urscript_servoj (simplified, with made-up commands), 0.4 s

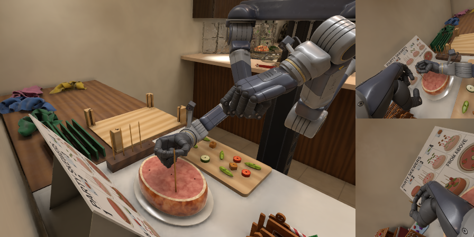R joints -44 35 55 54 107 -28 -40, 690 24 193, 52 83 17, 85 -53 0, 0, tips 18 39 106, 19 52 108, 6 45 63, -10 42 56, -22 42 51. L joints -6 48 14 93 27 -105 -23, 559 109 283, 4 -24 -97, -81 56 -18, 14, tips 17 -27 106, 17 -68 108, 6 -44 75, -10 -40 66, -21 -39 60. Torso joints 619. Base. Camera 965 328 489, -62 -66 -43, -73 68 1
right: servoj([-0.7658, 0.6196, 0.9514, 0.9454, 1.8643, -0.4803, -0.7053])
right: rq_move(255)
right: set_thumb([0.018, 0.039, 0.106])
right: set_index([0.019, 0.052, 0.108])
right: set_middle([0.006, 0.045, 0.063])
right: set_ring([-0.010, 0.042, 0.056])
right: set_little([-0.022, 0.042, 0.051])
left: servoj([-0.1089, 0.8368, 0.2366, 1.6196, 0.4634, -1.8322, -0.4005])
left: rq_move(218)
left: set_thumb([0.017, -0.027, 0.106])
left: set_index([0.017, -0.068, 0.108])
left: set_middle([0.006, -0.044, 0.075])
left: set_ring([-0.010, -0.040, 0.066])
left: set_little([-0.021, -0.039, 0.060])
set_torso([0.619])
set_base([0.000, 0.000, 0.0000])

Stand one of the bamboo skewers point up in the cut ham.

right: servoj([-0.7673, 0.6228, 0.9682, 0.9297, 1.8812, -0.4979, -0.7348])
right: set_thumb([0.018, 0.043, 0.103])
right: set_index([0.020, 0.048, 0.105])
right: set_middle([0.006, 0.045, 0.062])
left: set_thumb([0.017, -0.026, 0.106])
left: set_index([0.017, -0.067, 0.108])
left: set_ring([-0.010, -0.040, 0.065])
set_base([0.000, 0.000, -0.0001])
